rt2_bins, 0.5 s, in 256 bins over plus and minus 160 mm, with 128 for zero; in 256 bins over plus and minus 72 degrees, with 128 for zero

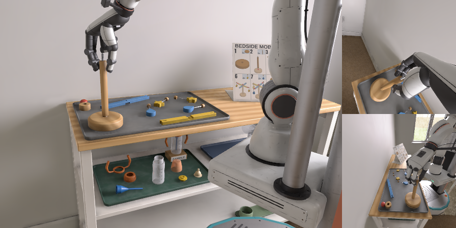R 603 274 224, -2 -1 -100, 98 18 -2, 30, tips 21 40 176, 33 91 178, 8 92 177, -14 57 93, -31 56 83. Camera -208 819 431, 62 -69 -36, -73 -68 4

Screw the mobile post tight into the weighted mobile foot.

0 128 128 128 128 128 180 198 128 128 128 128 128 128 128 128 128 128 128 129 128 128 129
